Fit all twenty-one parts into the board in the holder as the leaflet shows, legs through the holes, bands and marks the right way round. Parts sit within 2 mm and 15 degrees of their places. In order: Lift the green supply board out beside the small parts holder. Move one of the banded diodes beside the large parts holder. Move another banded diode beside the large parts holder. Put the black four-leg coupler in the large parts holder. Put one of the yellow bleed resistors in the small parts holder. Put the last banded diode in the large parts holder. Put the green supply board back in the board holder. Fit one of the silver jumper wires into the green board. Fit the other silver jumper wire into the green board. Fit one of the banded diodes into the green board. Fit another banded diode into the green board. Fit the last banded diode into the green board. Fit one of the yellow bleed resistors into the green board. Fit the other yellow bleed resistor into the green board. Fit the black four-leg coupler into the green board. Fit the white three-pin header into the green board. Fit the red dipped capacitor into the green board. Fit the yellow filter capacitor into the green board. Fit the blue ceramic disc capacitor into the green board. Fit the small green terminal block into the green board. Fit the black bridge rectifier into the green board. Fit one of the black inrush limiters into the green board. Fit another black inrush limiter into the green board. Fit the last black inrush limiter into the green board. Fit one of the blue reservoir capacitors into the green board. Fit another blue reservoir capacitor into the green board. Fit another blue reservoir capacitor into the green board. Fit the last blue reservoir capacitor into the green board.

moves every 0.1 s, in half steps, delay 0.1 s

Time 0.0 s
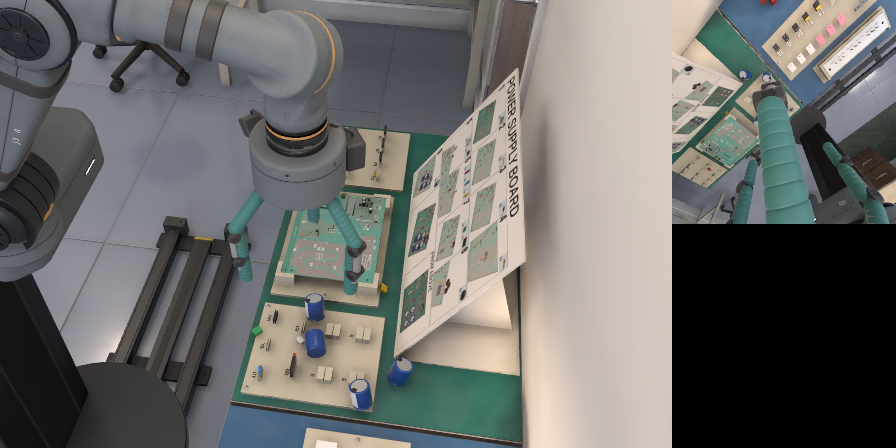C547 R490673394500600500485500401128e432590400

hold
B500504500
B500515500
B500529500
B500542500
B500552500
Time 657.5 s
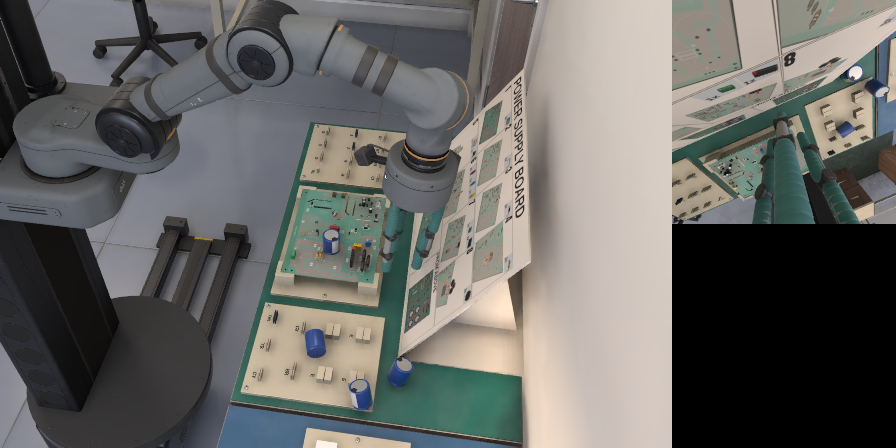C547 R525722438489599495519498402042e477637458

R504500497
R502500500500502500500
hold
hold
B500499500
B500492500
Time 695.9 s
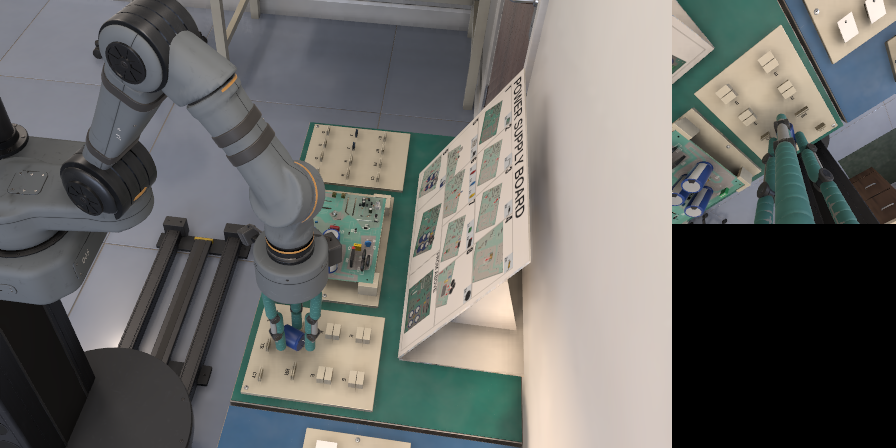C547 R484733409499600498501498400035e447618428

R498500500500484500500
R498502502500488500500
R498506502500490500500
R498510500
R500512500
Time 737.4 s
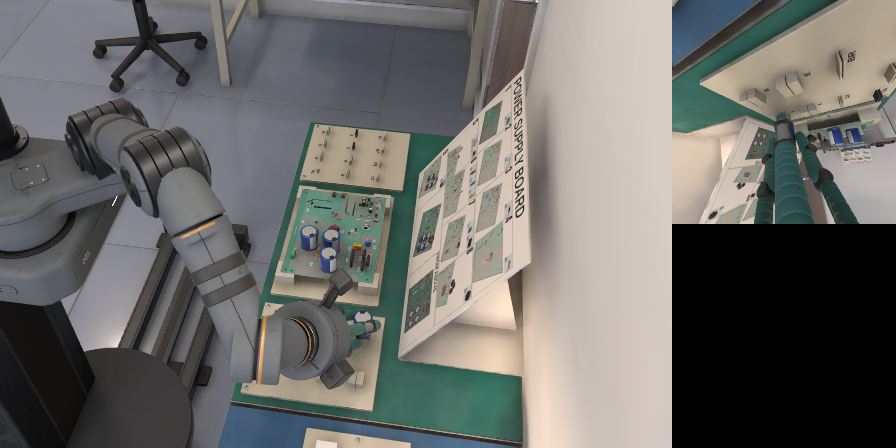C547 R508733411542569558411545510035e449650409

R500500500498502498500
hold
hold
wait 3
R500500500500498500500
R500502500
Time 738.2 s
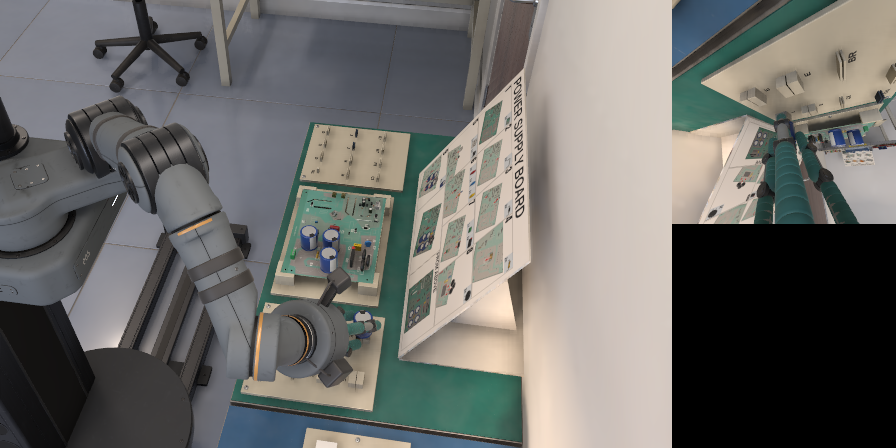C547 R508733411543570557412546511035e448649410

hold
R500502500
R500500500
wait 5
R500498500500498500500
R500498502
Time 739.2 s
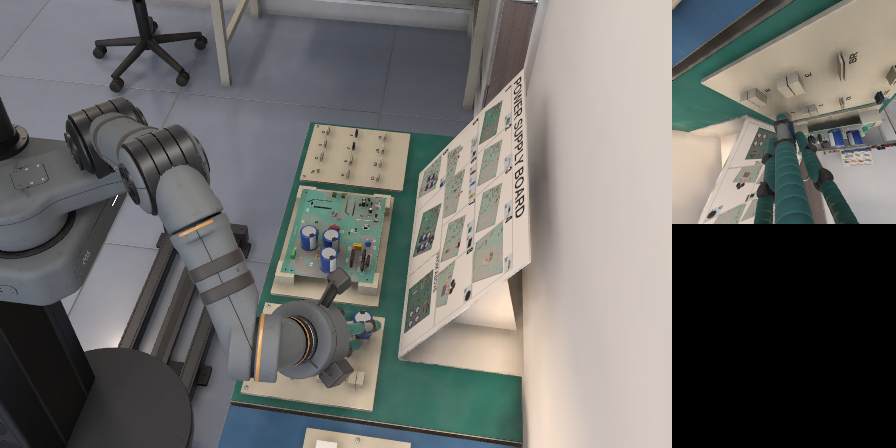C547 R508733411543570557412546510035e449649410

hold
hold
hold
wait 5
R502498500500502498500
hold
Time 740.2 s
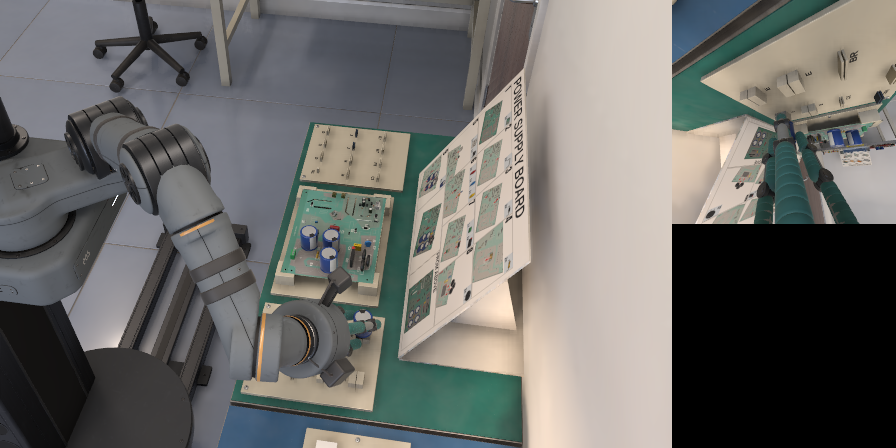C547 R509733412543570558412546509035e449649410

hold
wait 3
R498502500
R498502500502498502500
hold
hold
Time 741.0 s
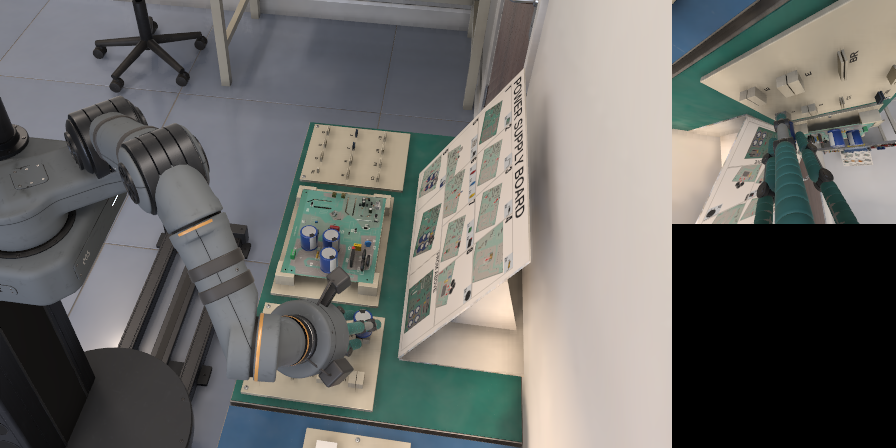C547 R508733412543569558412547510035e449649410

hold
hold
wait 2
R500502500498502498500
hold
R500502500
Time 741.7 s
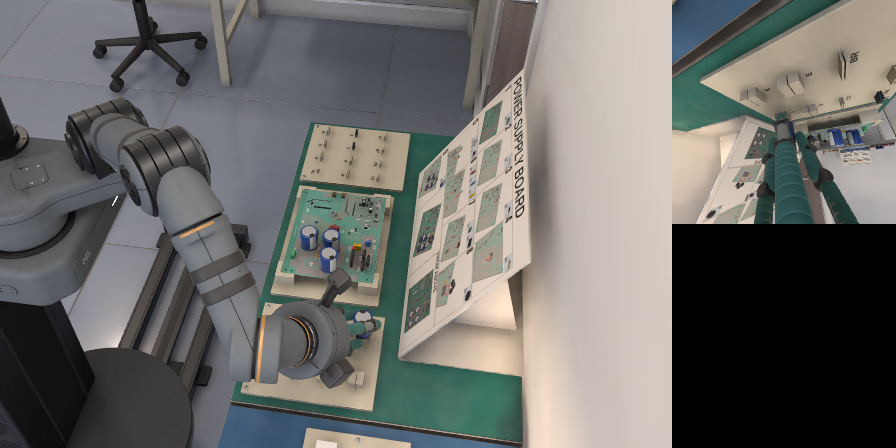C547 R509733412543569558412547510035e449649410

hold
R500500500
hold
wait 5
R500498498
hold
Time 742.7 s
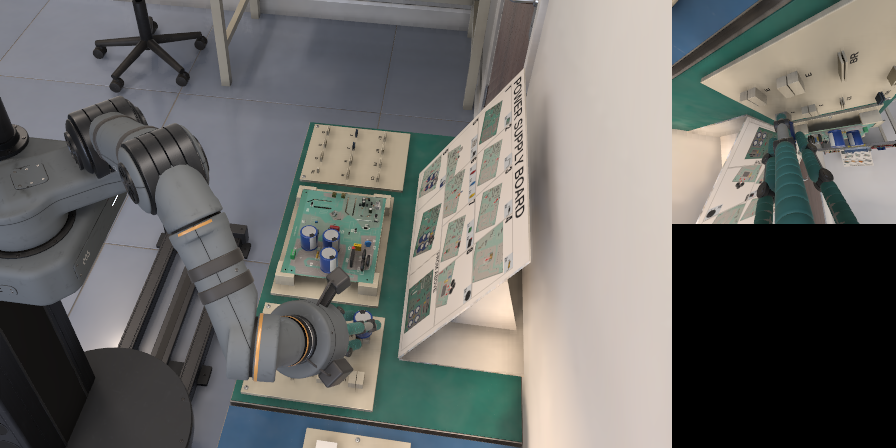C547 R508733412544569557412547510035e448649410

hold
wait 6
R500500500500498502500
hold
R500500500
hold
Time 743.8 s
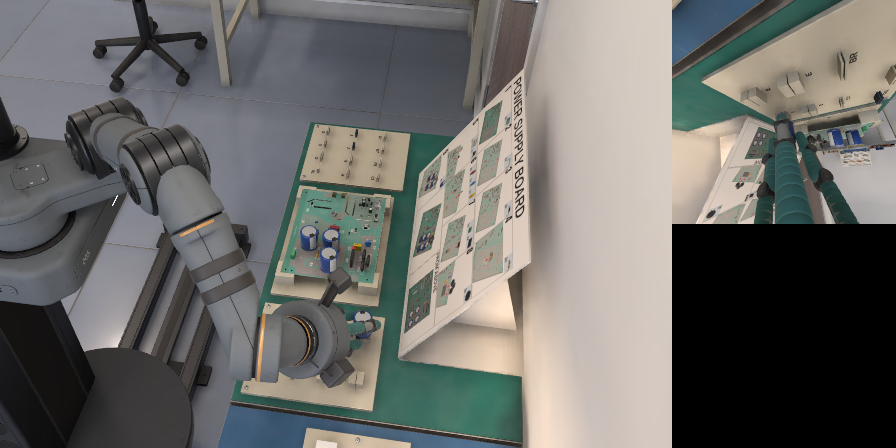C547 R508733411542570558412546509035e449649410

hold
hold
hold
R500500500498502502500
hold
hold
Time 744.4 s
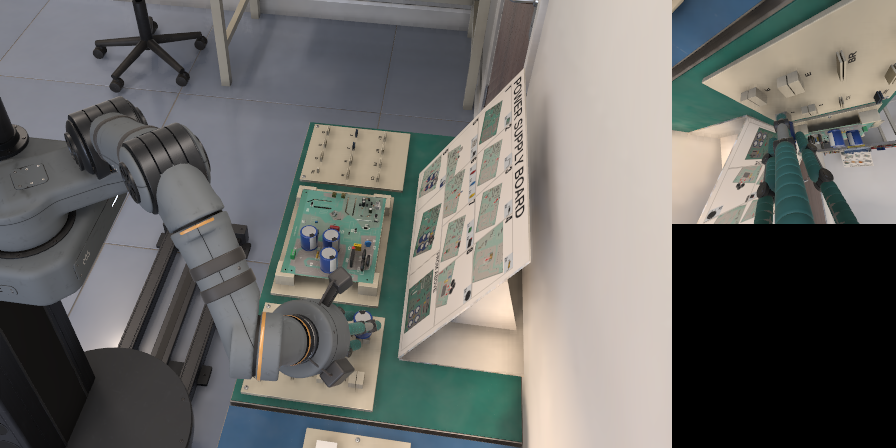C547 R508733411542571557411545509035e449649410

R500502500
R500504500
hold
R500500500
hold
hold
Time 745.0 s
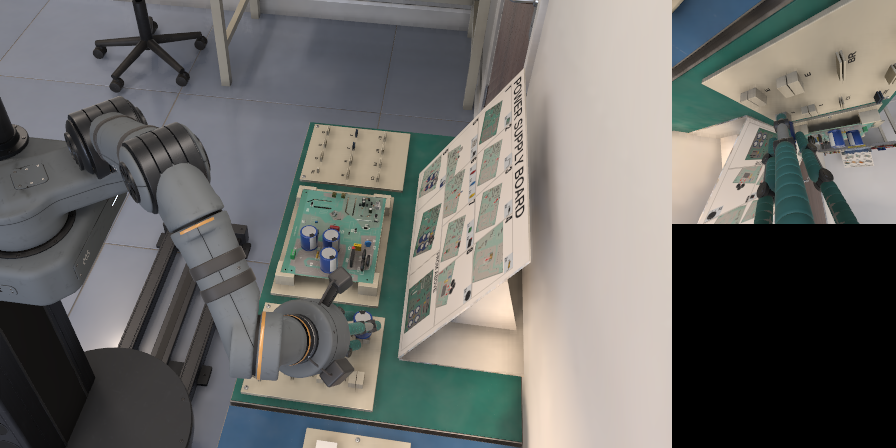C547 R508733411542571557411545509035e449649410

hold
hold
hold
R500498502502498498500
R503498504504498497500
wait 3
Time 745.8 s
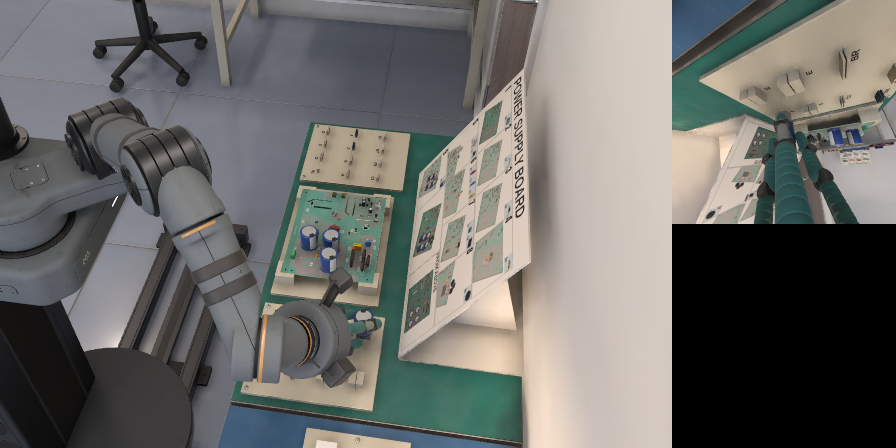C547 R509733412542569558412546509035e449649410

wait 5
R500502500498500500500
hold
R500502500
hold
R500502500
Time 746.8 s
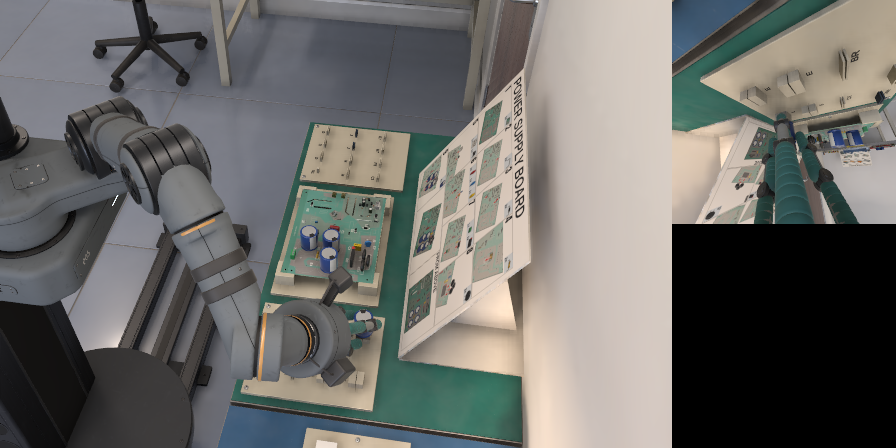C547 R509733412542570558412546509035e449649410

R500500500
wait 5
R500498500
R498498498
hold
hold
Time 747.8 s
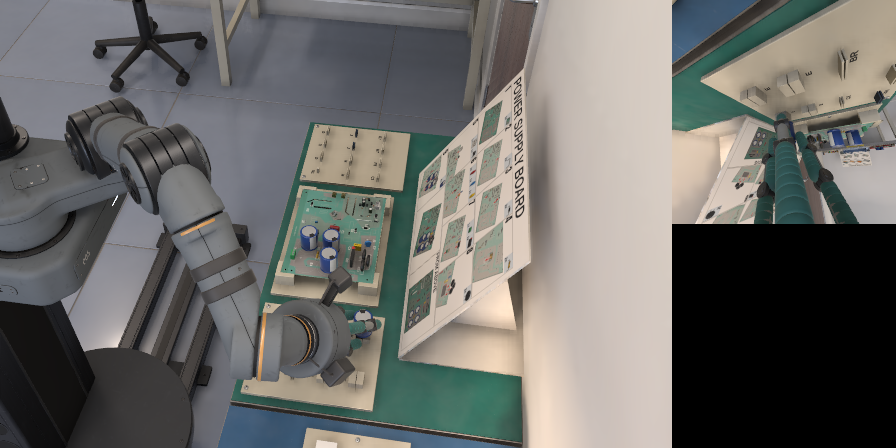C547 R508733412542570558412546509035e449649410

hold
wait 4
R500498500499502496500
R500498500499504494500
R500500500
hold
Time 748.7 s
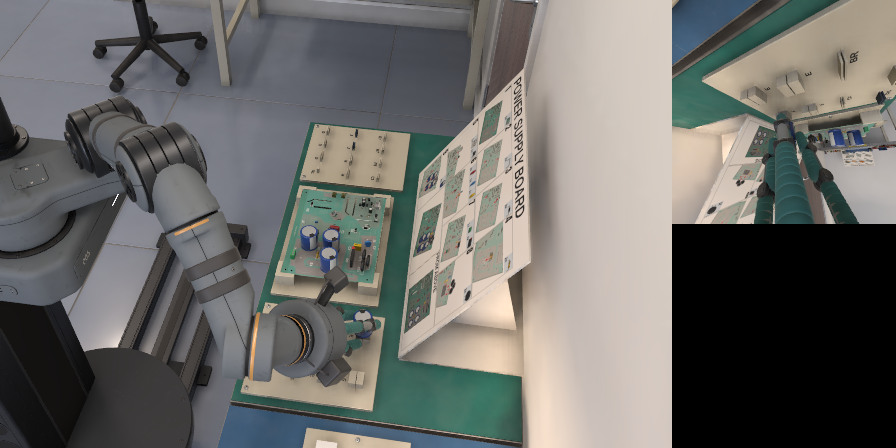C547 R508732412545569557413549511035e448649410

hold
hold
hold
R500500500500498498500
hold
hold
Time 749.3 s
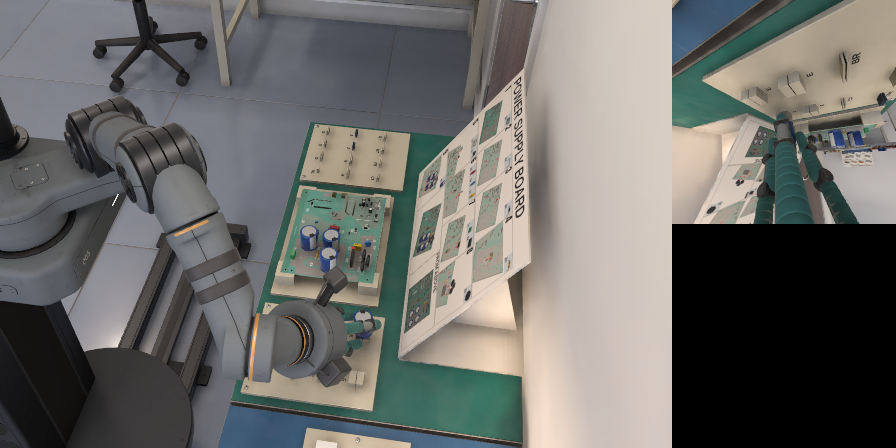C547 R509733411545569557413549510035e448649410

R500500502
hold
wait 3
R500502500502498500500
hold
R500502500
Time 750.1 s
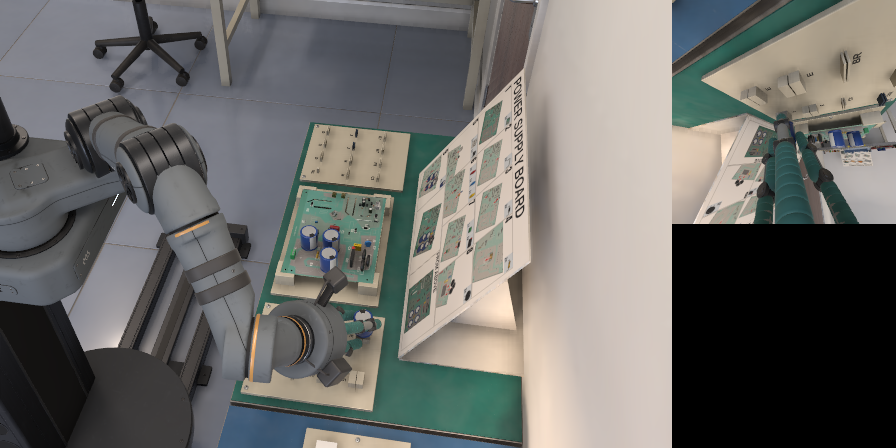C547 R509733412545568558413549509035e448649410

R500502500
R500504500
R500500500
hold
hold
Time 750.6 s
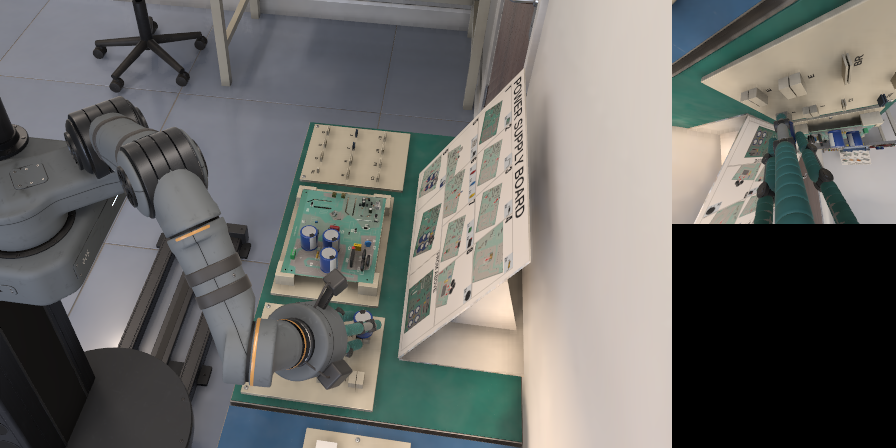C547 R509733412545568558414549509035e448650409

hold
hold
hold
R500498500498500502500
hold
R500498500
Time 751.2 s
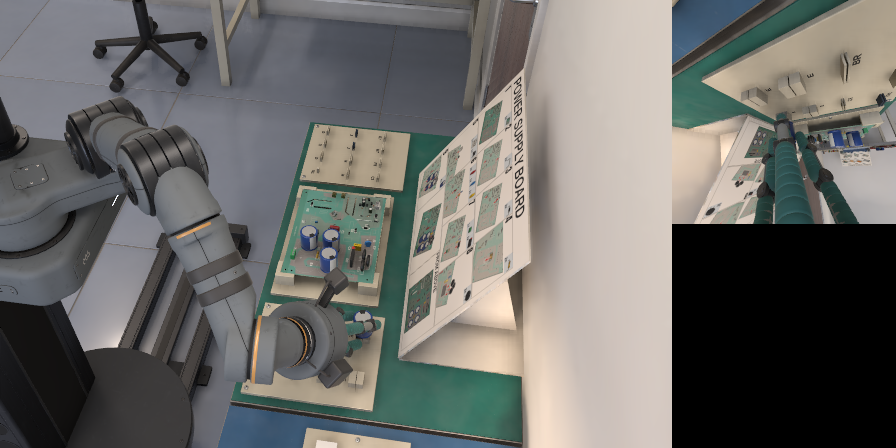C547 R509733412544569558413548509035e448649410

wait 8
R500502500
hold
R500502500
R500502500
R500504500
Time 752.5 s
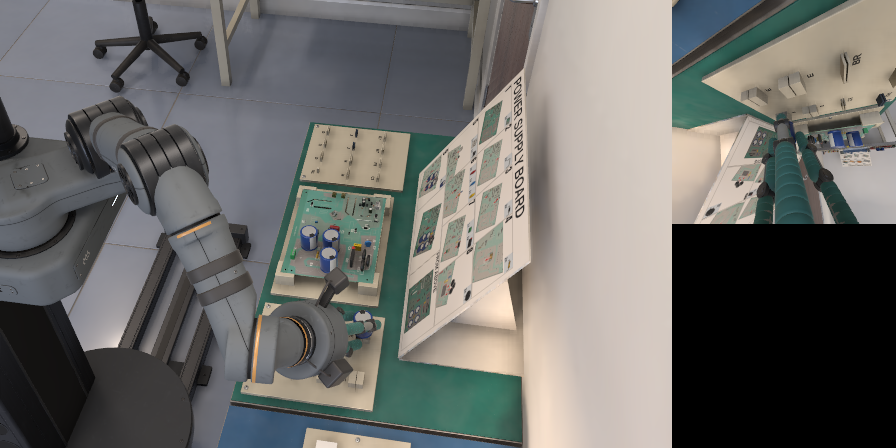C547 R509733412544569558413549509035e448649410

R500500500
hold
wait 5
R500498500
hold
hold
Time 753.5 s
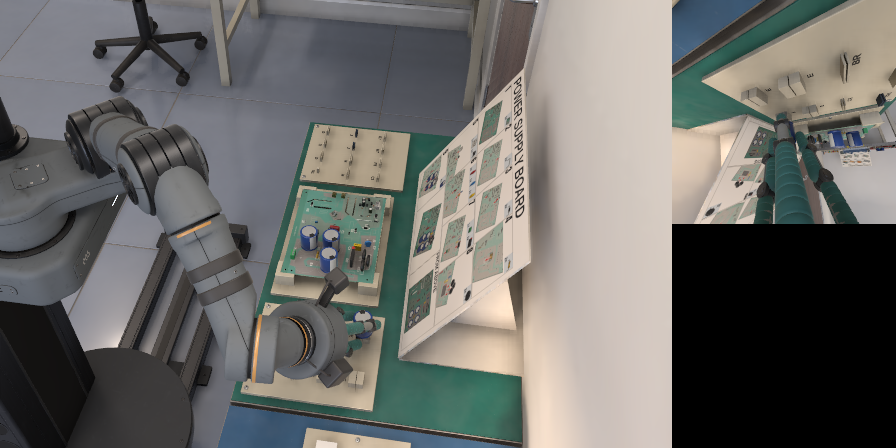C547 R509733412544569558413548509035e448649410

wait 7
R500502500
hold
R500502500
R500502500
R500504500
R500500500
hold
hold
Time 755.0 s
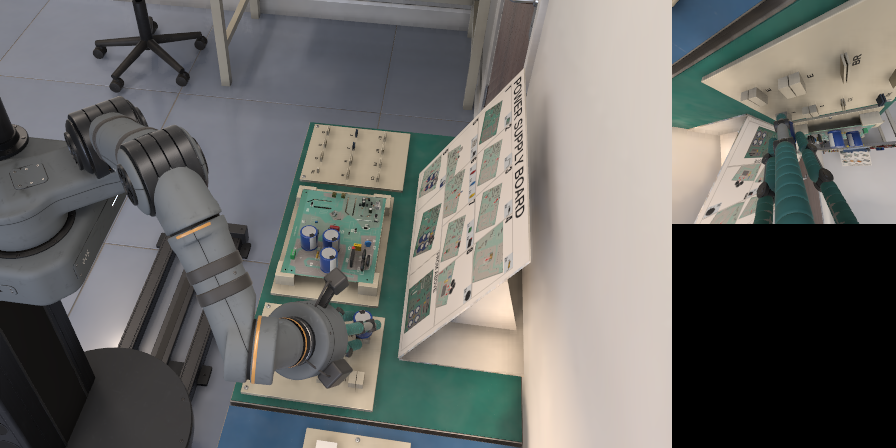C547 R508733412544569558413549509035e448649410

hold
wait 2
R500498500500502500500
R500498500500502498500
hold
hold
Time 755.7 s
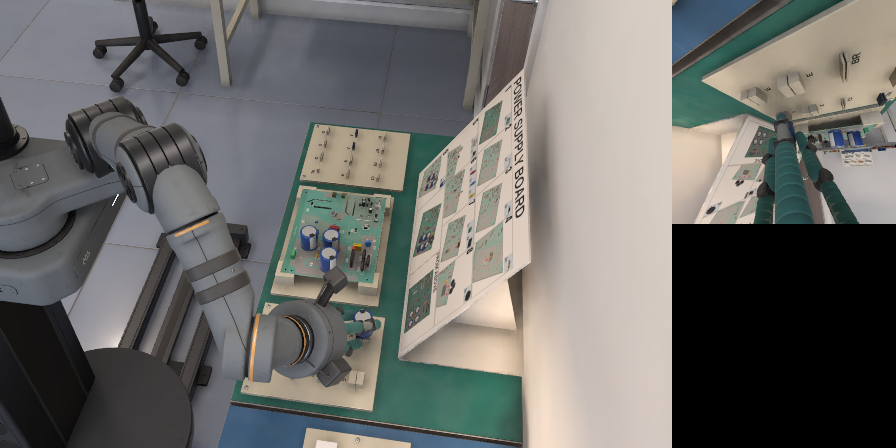C547 R508733412545569557413549510035e448649410

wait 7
R500502500
hold
R500502500
R500502500
R500504500
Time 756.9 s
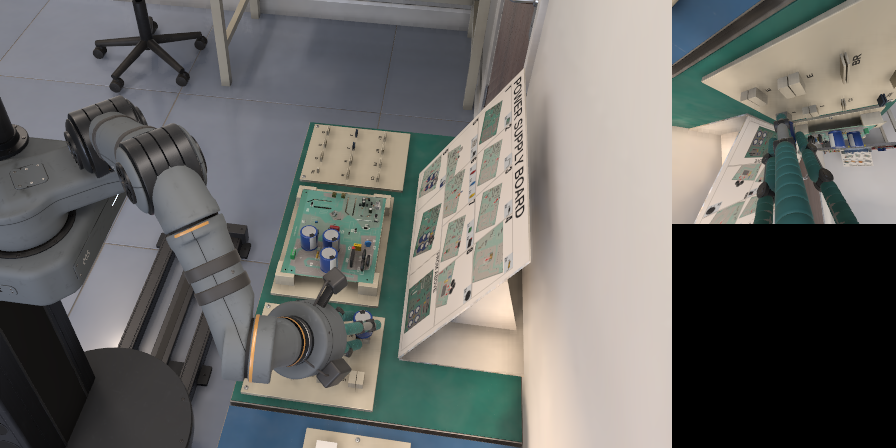C547 R508733412545568557414549510035e448649410

R500500500
hold
hold
hold
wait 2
R502498500503500506500
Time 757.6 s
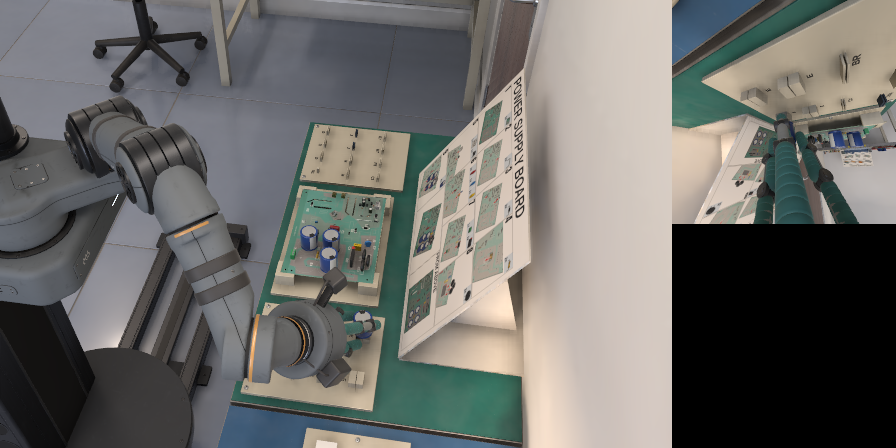C547 R508733412545569557413549510035e448649410

R504498499508498511500
hold
hold
R498498500
hold
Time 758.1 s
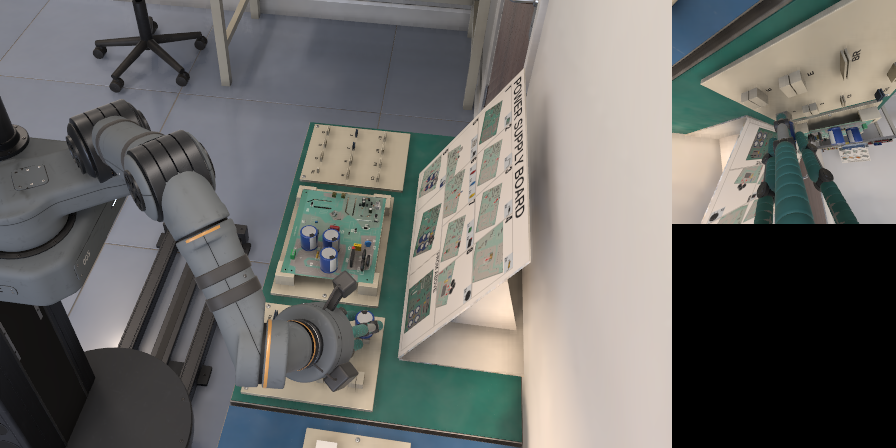C547 R509733411541569560411544510035e450650408

hold
R500500500500500502500
hold
hold
hold
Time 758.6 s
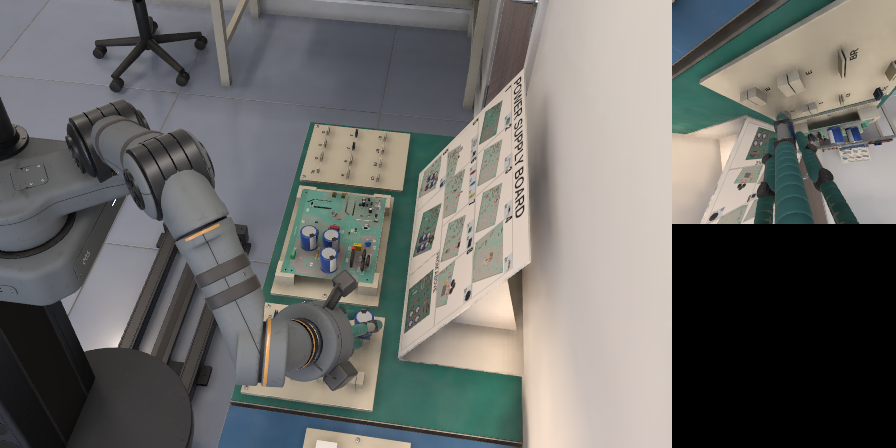C547 R509733411541569560411544510035e450650408

hold
R500502500498502498500
hold
R500502500
hold
hold
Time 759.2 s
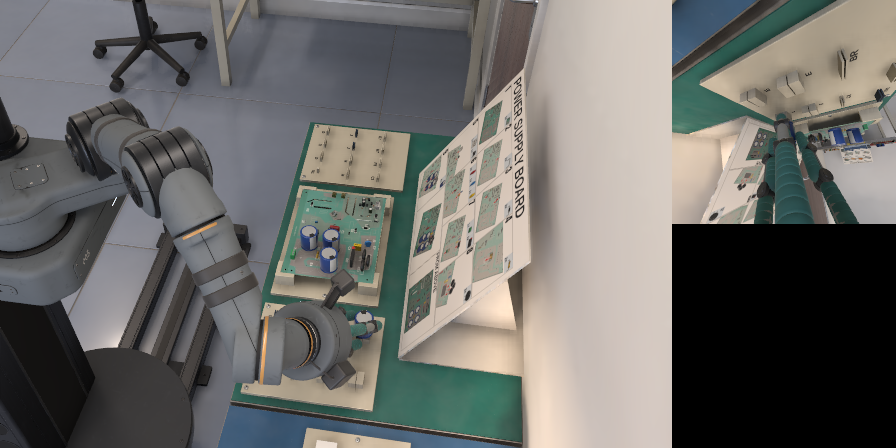C547 R509733411542569559411545511035e450650409

R500500500
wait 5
R500498500500502498500
R500498500499502496500
R500498500
hold
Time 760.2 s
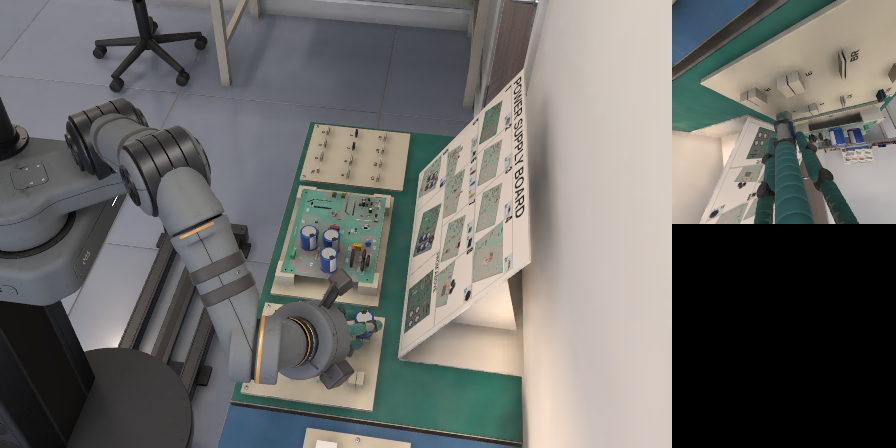C547 R509733411544569558412546511035e449649409

hold
hold
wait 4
R500502500500498500500
hold
R500502500
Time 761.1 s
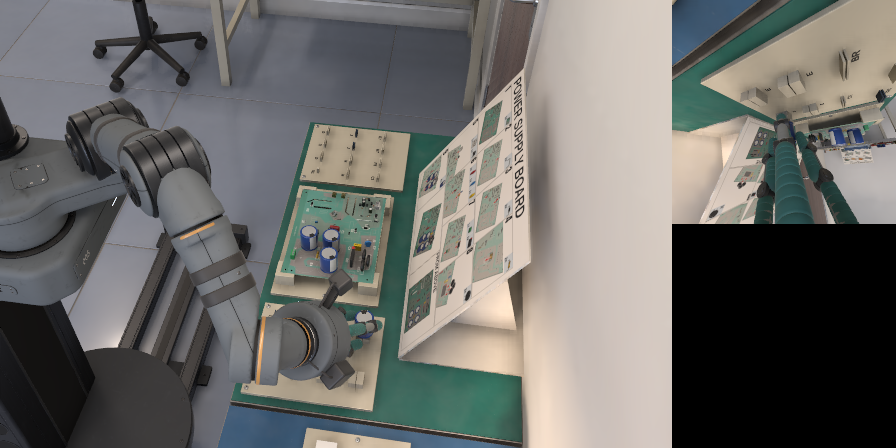C547 R509733411543569558412546511035e449649409

R500502500
R500502500
R500502500
R500504500
hold
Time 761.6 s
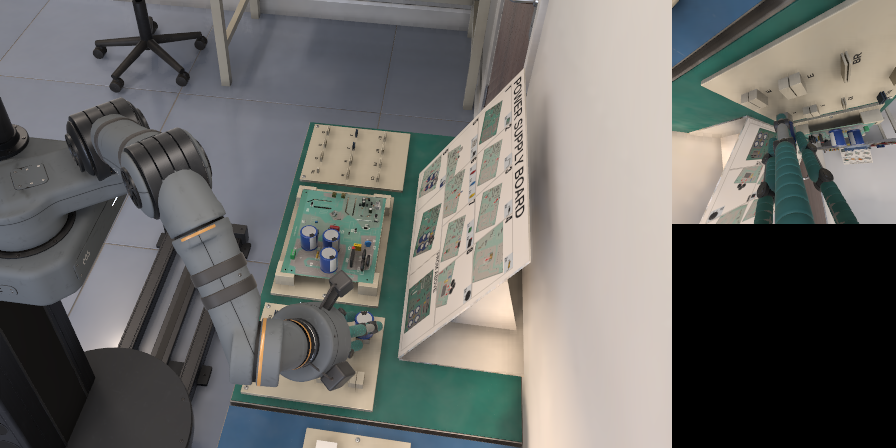C547 R509734411543569558412546511035e449650409

R500502500
R500502500
hold
hold
hold
R500500500500500500510
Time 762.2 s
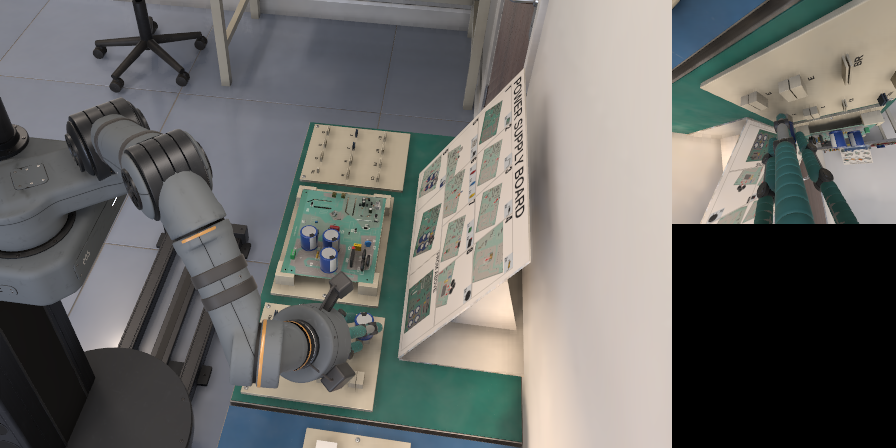C547 R509734411543569558412546511035e449650409

R500500500500500500506
hold
hold
hold
hold
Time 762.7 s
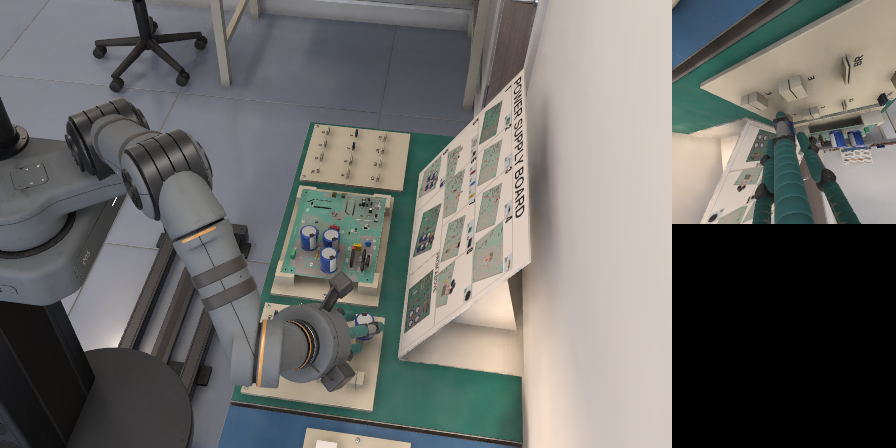C547 R509734411543569558412546511042e449650409

R500498500
R500494500
R500492500
R500490500
R500482500
R500474500498498500500
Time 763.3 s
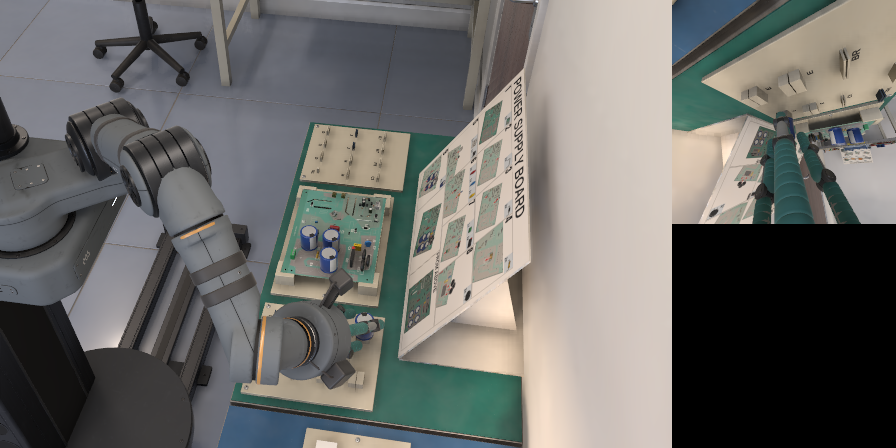C547 R509732411543569558412546511042e449649409

R498476500492494499500
R500482502486490498500
R503486504480486499500
R502488502476482499500
R502490502475478497500
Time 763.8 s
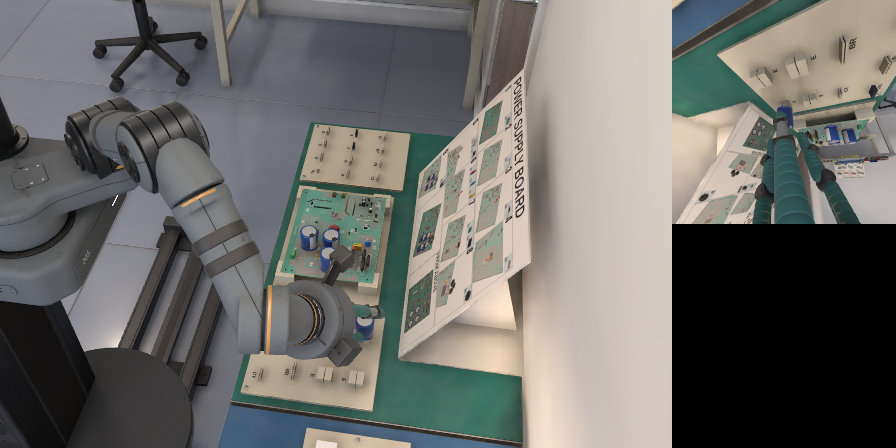C547 R509726412539575553412548497042e449644414

R503492504473476498500
R503494504472476500500
R503496504472476502500
R503498504474476502500
R503500504474474504500
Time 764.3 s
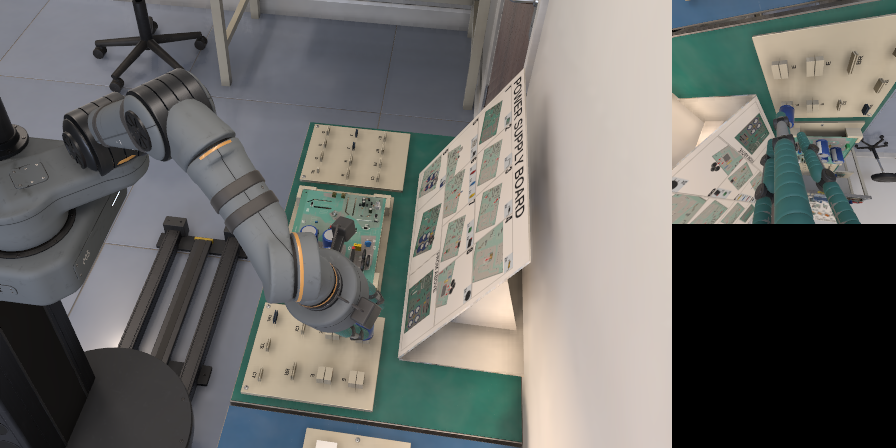C547 R510725413529587540417544465042e450639422

R503502506474474504500
R505502505476474503500
R503502504476472505500
R503500504477472507500
R503500504479472507500
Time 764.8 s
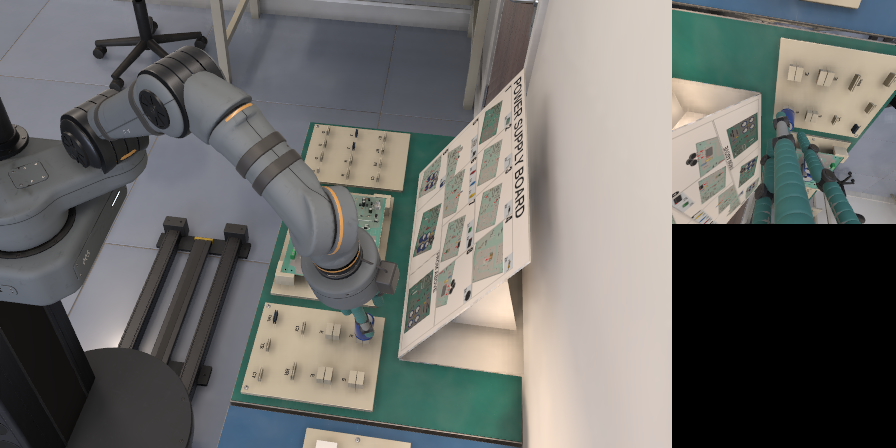C547 R510725414518595524429530436042e453636431

R503500504479472507500
R502500502481474509500
R502500502483476508500
R502500500485478508500
R502500502487480508500
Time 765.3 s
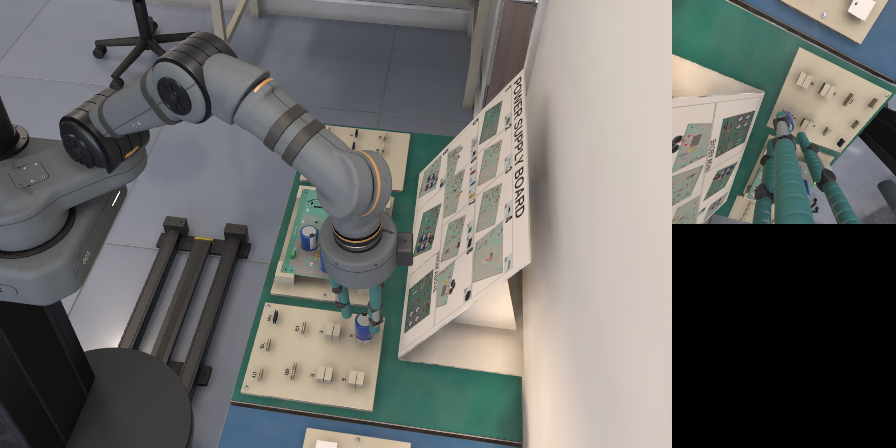C547 R511725414507599509447512416042e457636437

R500500502489484508500
R500502502491486505500
R500504500493488505500
R498506500495490505500
R500510500
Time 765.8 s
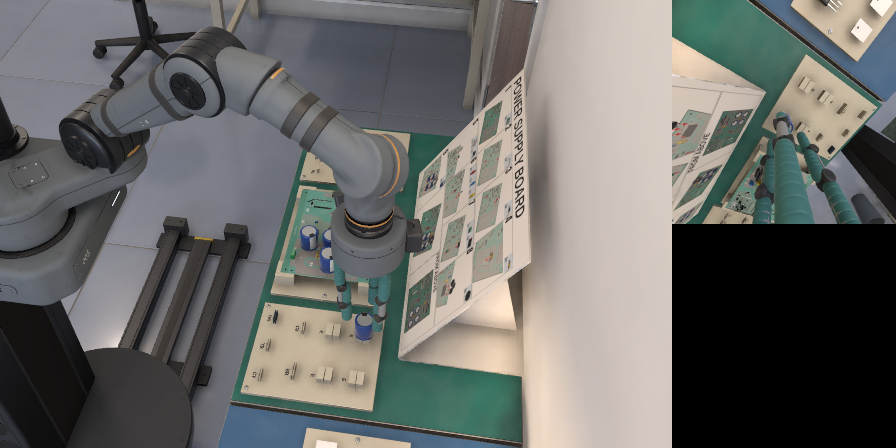C547 R511726415500600501459501409042e460636440

R500514500
hold
hold
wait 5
R500502502
R500504502
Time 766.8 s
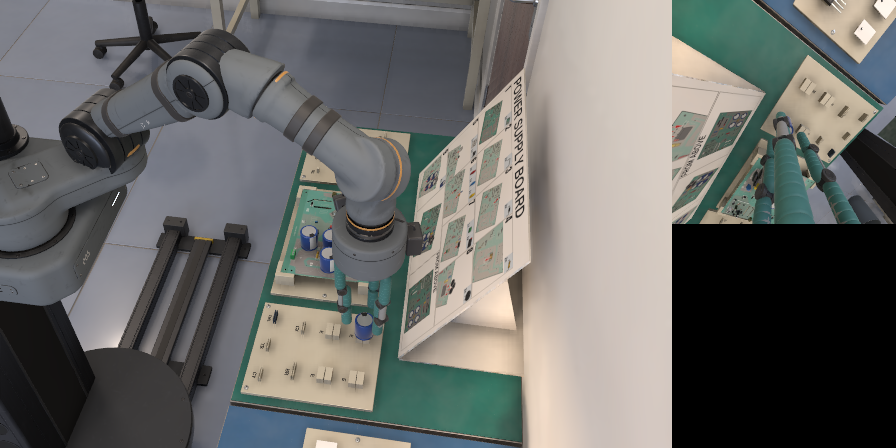C547 R511728415500600500460500408042e461637441

R498506500
R498508500
R500508500e502514502
R500508500e504510499
R500508500e502506500
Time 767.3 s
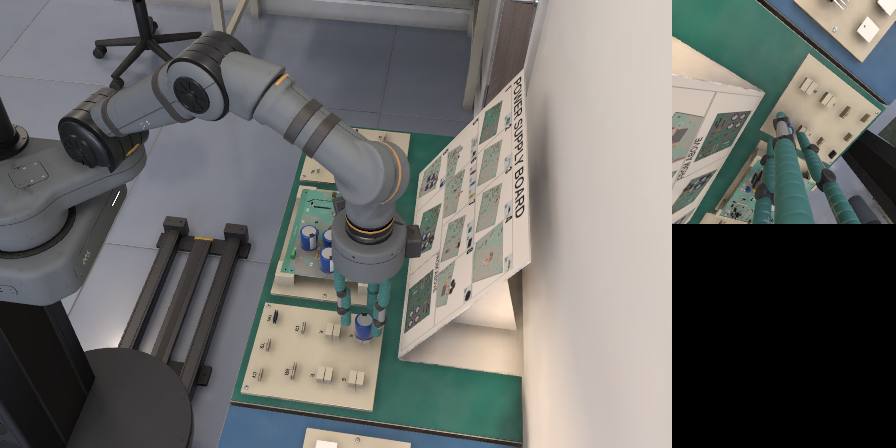C547 R511729415500600500460500408042e461639441

R500510498e504504497
R500508500e502506500
Re500500500
hold
hold
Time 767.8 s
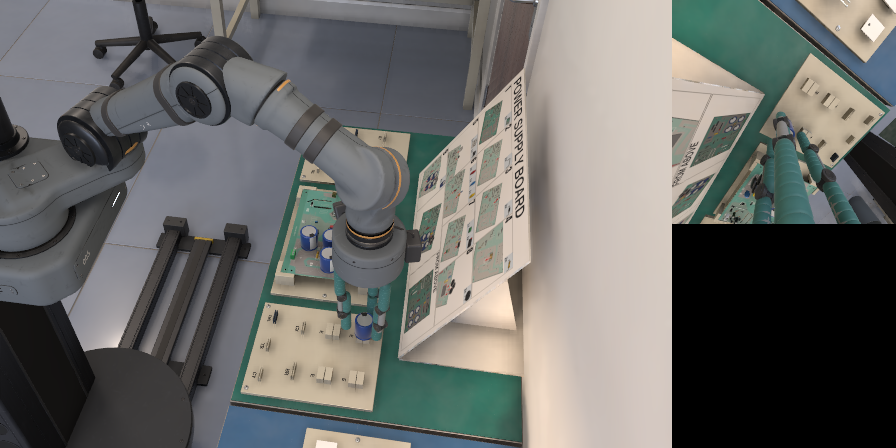C547 R511731415500600500460500408042e461640441

hold
R500500500500500500484
hold
hold
hold
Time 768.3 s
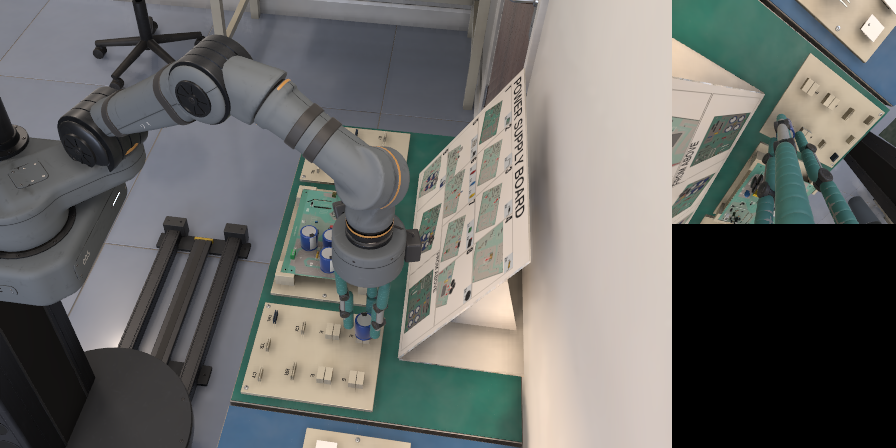C547 R511731415500600500460500408030e461639441

hold
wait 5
R500498500
hold
R500496500
R500494500
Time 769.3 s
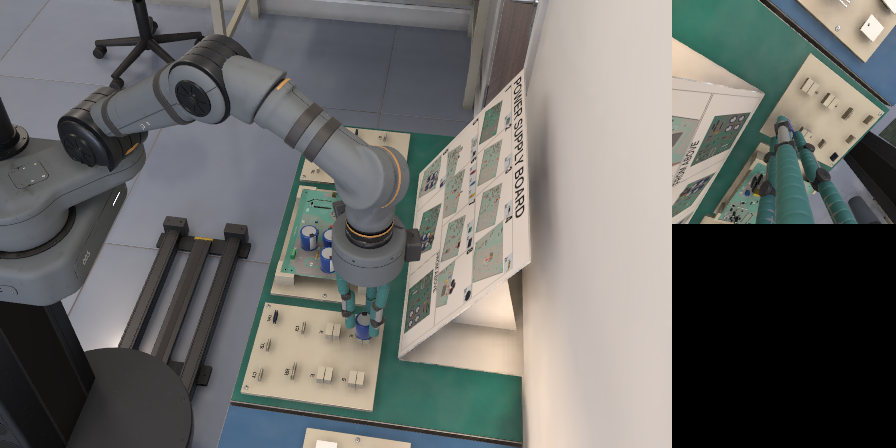C547 R511731415500600500460500408029e461639441

R500492500
R500492500
R500486500500502500500
R500478502500506500500
R498472502500512500500
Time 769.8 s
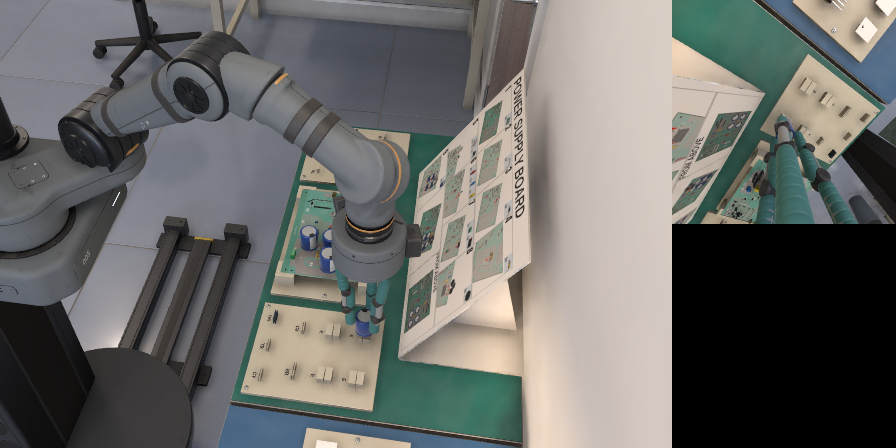C547 R511728415500600500459500409029e461638441

R498468502500518500500
R497468505500524502500
R493468509500530502500
R491472511500532500500
R490476514500534500500
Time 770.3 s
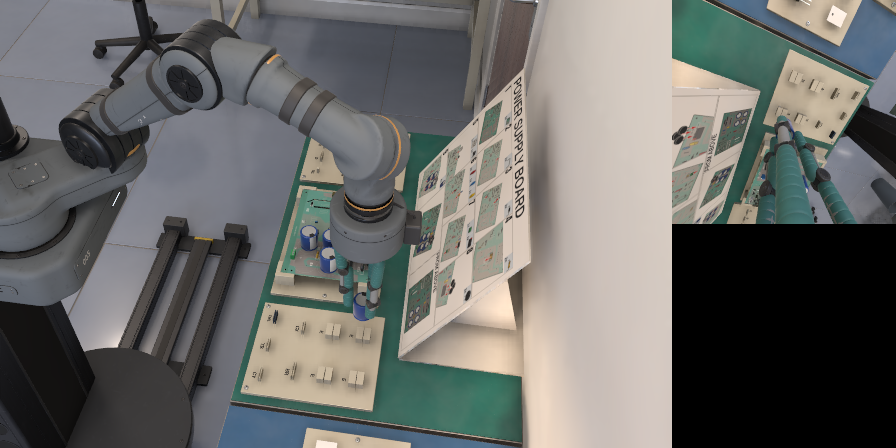C547 R510719416500600500440500420029e459635442

R490482516500536500500
R490488516500536500500
R490494516500536500500
R488496518500536500500
R488498516500536500500
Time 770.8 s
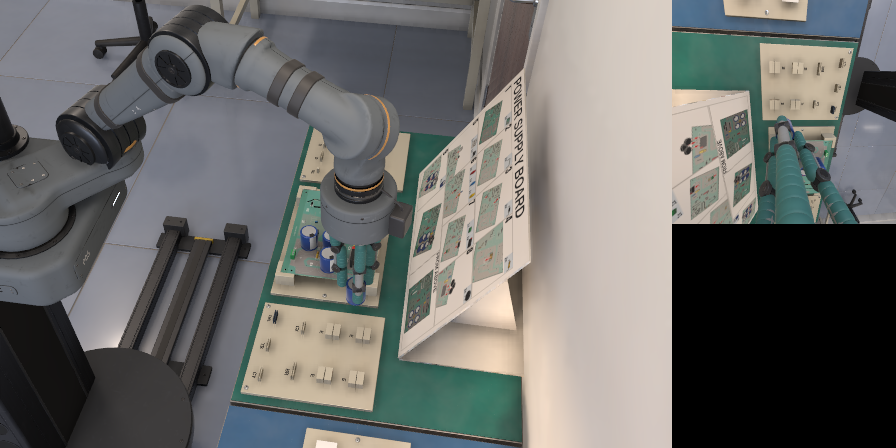C547 R507716420500600500416500445029e455632446

R488500518500534500500
R488500518500534502500
R488500518500536502500
R488500518500536500500e484502518
R486500518500536500500
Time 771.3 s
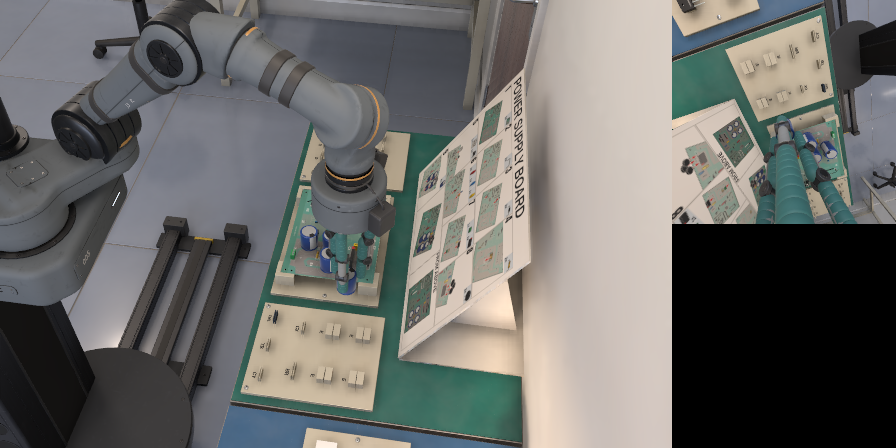C547 R504716425499600500403499477029e452631450

R487498520500536500500
R488500518500536500500
R488500518500534500500
R486500518500534500500
R487500520500536500500
